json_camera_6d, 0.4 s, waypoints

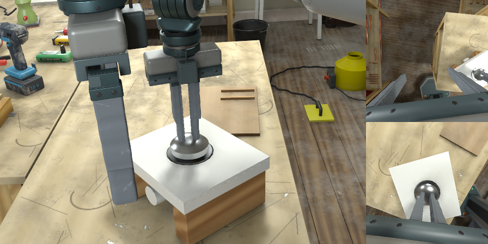R 10 20 890, 7 87 50, 97 -17 15, 16. L -70 34 520, 8 87 49, -18 -48 86, 128. Base. Camera 613, -8 -87 -50
{"right": {"position": [0.010, 0.020, 0.890], "rotation": [-0.214, -0.473, 0.855, 0.974, -0.167, 0.152], "gripper": 0.016}, "left": {"position": [-0.070, 0.034, 0.520], "rotation": [-0.980, 0.156, -0.120, -0.181, -0.476, 0.861], "gripper": 0.128}, "base": [0.000, 0.000, 0.000]}

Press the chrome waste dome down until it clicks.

{"right": {"position": [0.009, 0.021, 0.891], "rotation": [-0.214, -0.470, 0.856, 0.974, -0.170, 0.150], "gripper": 0.016}, "left": {"position": [-0.072, 0.035, 0.520], "rotation": [-0.980, 0.158, -0.119, -0.181, -0.475, 0.861], "gripper": 0.128}, "base": [0.000, 0.000, 0.000]}
